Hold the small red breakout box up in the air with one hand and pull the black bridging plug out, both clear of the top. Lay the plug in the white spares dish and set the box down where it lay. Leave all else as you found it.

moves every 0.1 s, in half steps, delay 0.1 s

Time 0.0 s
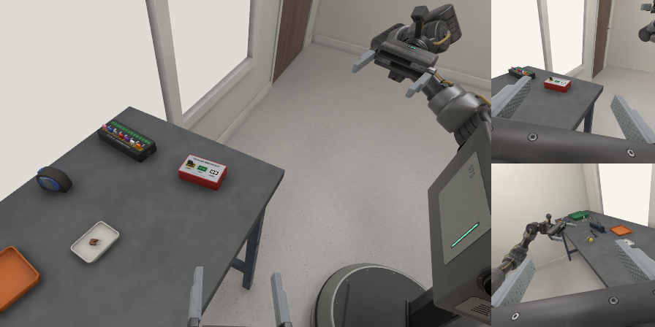C547 R567583385430507429429501570110e618611486 L497617299495507600597523504110e553647211

hold
R494504500500502500500 L501500502
R485510500501506497500 L500500506
R465524501502512493500 L498500513497498499500
R440538502503520489500 L496498520495498497500
R418556500502528487500 L494498527492496496500
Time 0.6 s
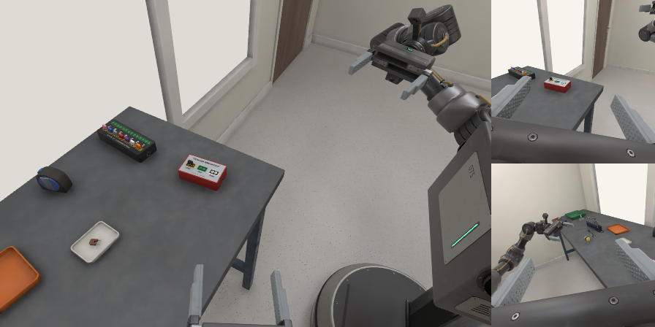C547 R564585385427509432432502573110e617610485 L497617300495507600597522504110e552647212

R404566501503534484500 L491500532492496496500
R398572502505536482500e443468451 L492500534492496496500
R396574503505538482500e451456450 L492500534492496496500
R399576504505538482500e458446446 L492500536492496496500
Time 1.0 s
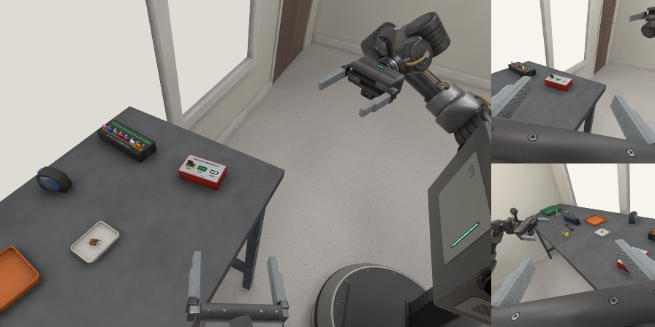C547 R547597385417518448448506585110e606607478 L496616306492512599598520505110e548646215

R401580504505538482500e456444440 L492498536492496496500
R401580506505538482500e451450431 L492498536492496496500
R401582506505540482500e448448422 L492498536491496497500
R403582505505540482500e449448411 L492500536491496497500
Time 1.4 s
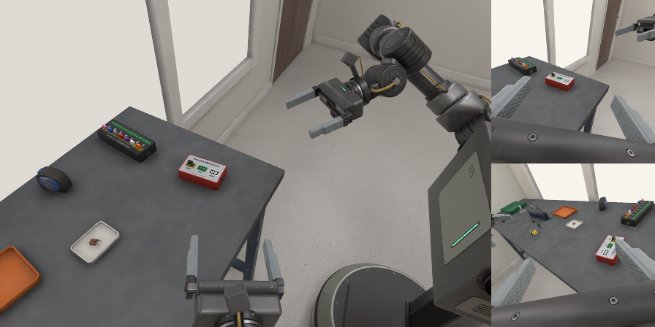C547 R527612386410530470471509595110e597598467 L494616313490518598598517507110e543644220

R406580506505540482500e445460404 L492500534492496496500
R408582506505538482500e445470398 L494500533492494496500
R408584506505538482500e443484392 L492498536492494496500
R409586505505538482500e442500388 L492498536492496496500
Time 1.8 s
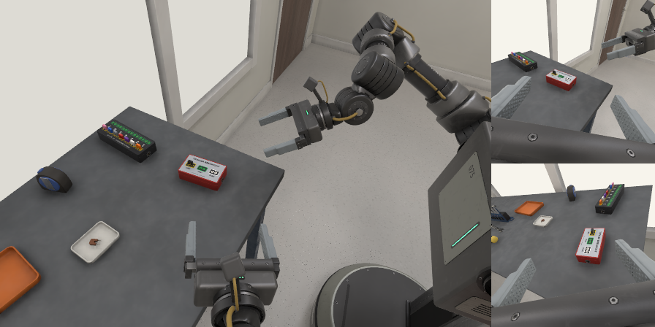C547 R508628387409542494497508600110e587591449 L493616320488523596598515509110e539641225

R413586504505538482500e445506379 L492498536492496496500
R420582504503536484500e449520382 L494500533492496496500
R428570504504532486500 L494500529492496496500
R444556503503526489500 L496498522
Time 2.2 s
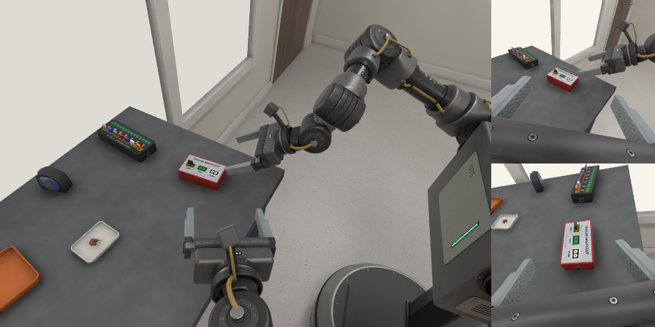C547 R491644387417552517522503597110e577592427 L491616326486529595599513511110e534639231

R463540501501518491500 L497498518495498497500
R479522500501510496500 L499500509e499490503
L501498504e499490498
hold
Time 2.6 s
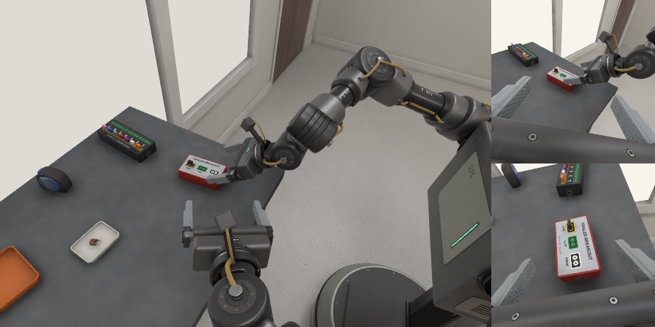C547 R483653388423557529535500594110e572598415 L490616330485532594599512512110e532636234

hold
hold
R497504503500500500480
R493510504
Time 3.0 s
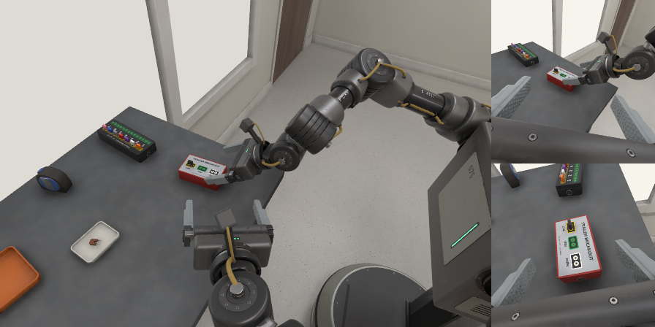C547 R483653388423557529535500594110e572598414 L490616330485532594599512512110e532636234

R486520509
R478530511
R471540513
R467546515
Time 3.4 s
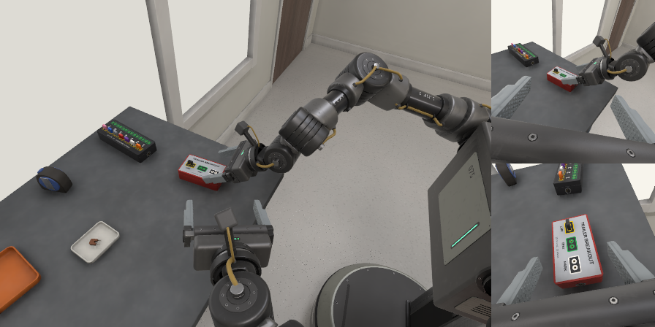C547 R479658389423557529535500593090e571601414 L490616330485532594599512512110e533636234

R469544514
R474538512
R481526508
R489516505
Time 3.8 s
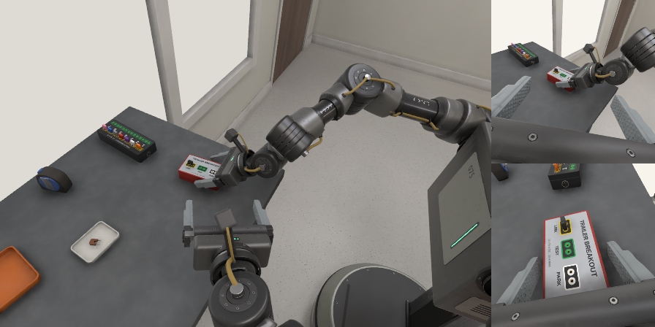C547 R474666392423557529535500594090e569608414 L490616330485532594599512512110e533636234

hold
hold
R500500500500502500500
R500500500500502500460
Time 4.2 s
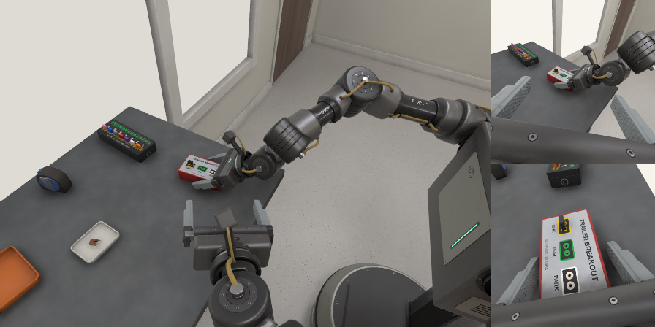C547 R473667392423557529535500594090e568609413 L490616330485532594599512512110e533636234

R500500500500500500460
R501498502500500500460
R501498502500500500460
R500500500500500500460
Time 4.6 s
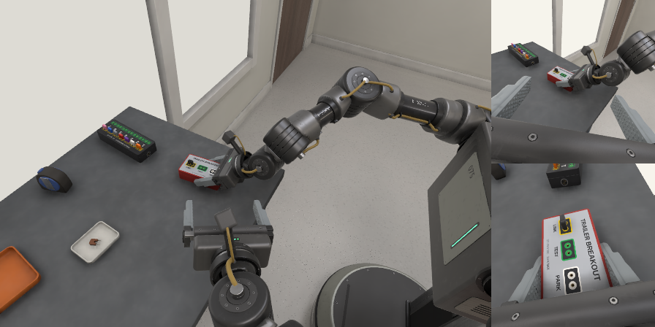C547 R472667392424557530536500593070e568610413 L490616330485532594599512512110e533636234

R500500500500500500490
R500500500498500501490
R500500500498500501490
hold
hold
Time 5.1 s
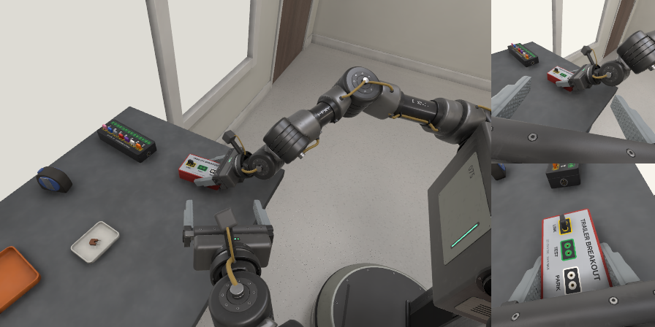C547 R472667392423557529536500593070e568610413 L490616330485532594599512512110e533636234

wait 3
R500492500 L499500509497498499460
R500482500 L495502518497498499460
R502462499503496501500 L492502536492496496460e486476523
R502450499506490500500 L491504551488494495460e482466535
R504438499513482500500 L489502566485492492460e475452548
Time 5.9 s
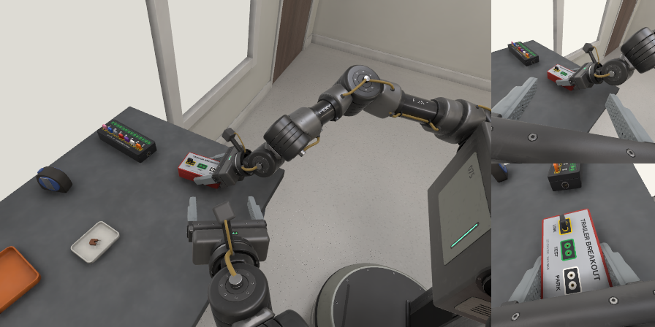C547 R472664392423557529535500594070e569608413 L489617333484534593599510513087e531634236

R506438498516474499500 L485506574482492491463e474446556
R508438498519468500500 L482504577482490491500e476438564
R513442496521466500500 L485506578482490491500e479440567
R521448493521464500500 L485508578483490493500e481442575
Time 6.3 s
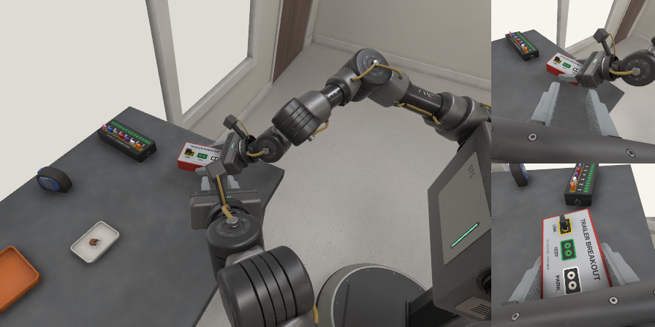C547 R473653392419555522520490597070e572599418 L486617347482545588598506517036e526624247

R527450494523462499500 L484506576483490493500e486442576
R534454494523462499500 L484506576482490491500e490438583
R537456493523464499500 L486504576482490491500e496434583
R537460493521466500500 L487504571483490493500e502436581
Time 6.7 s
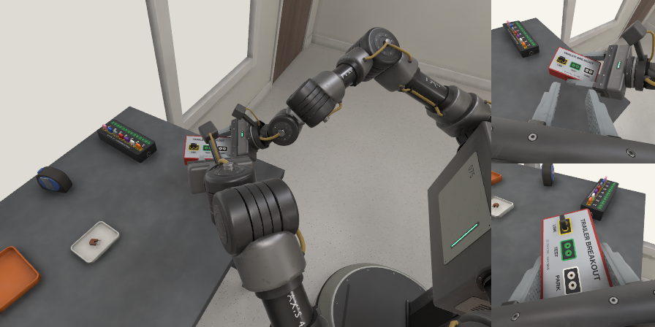C547 R478643390416553510496475597070e578590427 L483619362480556581597503522036e523613262

R534468494516470499500 L489504560486492494500e505446576
R524476495512478498500 L492504542490494495500
R513484496508486500500 L494502527
R505492496 L495500512497498499500
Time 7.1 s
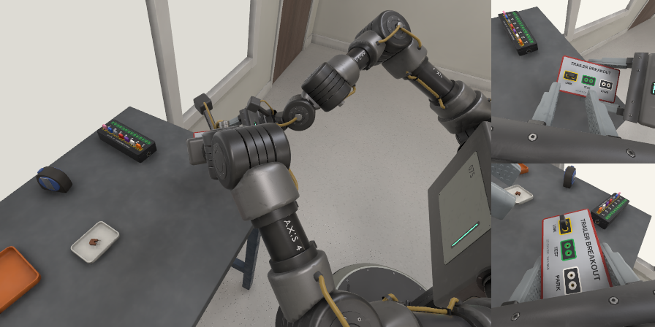C547 R484637389415553499477464590070e584583434 L481620374479564574596500527036e524602276

hold
R502498499500500500500
hold
hold
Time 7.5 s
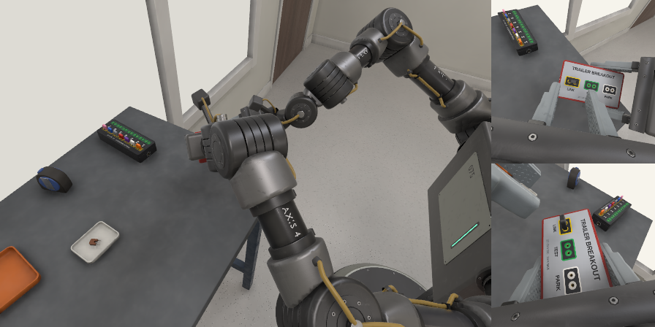C547 R485636389415553498474462589070e584583435 L480620375479565573596500528036e524601279

hold
L499502503500500500492
L498506507
L498512515
L498518520
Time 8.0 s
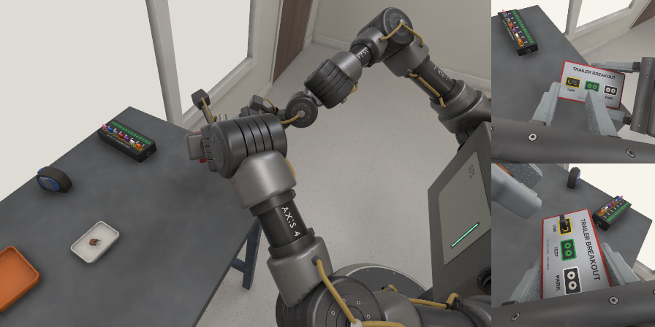C547 R485636389415553498474462589070e584583435 L480620376479565573596500528034e524601279

L496524526
L492528530498498501500
L492526530
L495522525
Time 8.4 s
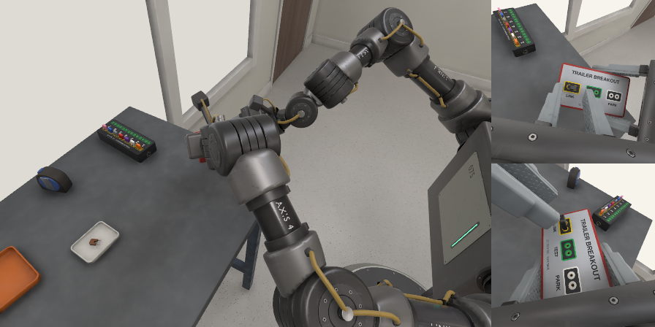C547 R485636389415553498474462589070e584583435 L479625380479566572596500528028e523603283

L497516516
L497510509
R500498500
L501500502
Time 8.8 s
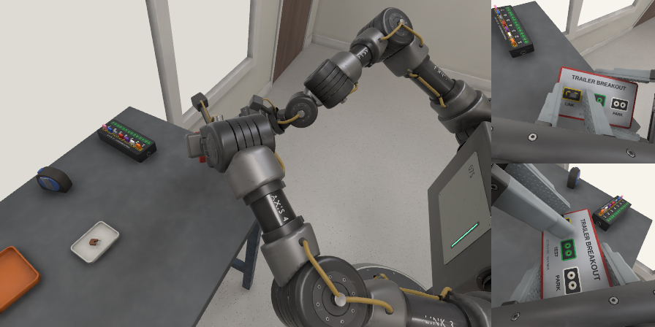C547 R485636389415553498474462589070e584583435 L478628384478566572596500529028e523605286

hold
L502498499500500500472
hold
hold
hold
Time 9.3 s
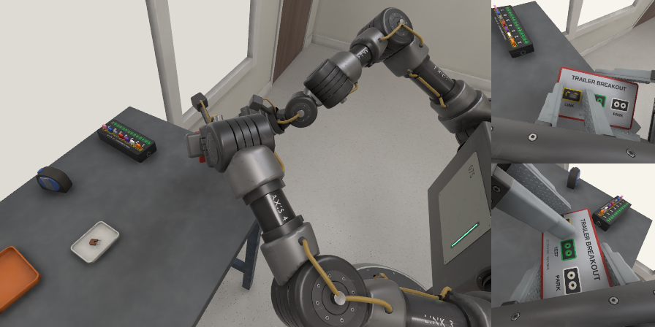C547 R485636389415553498474462589070e584583435 L478628384478566572596500529028e523605287

hold
hold
L500500500
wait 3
L502498499
L502494499
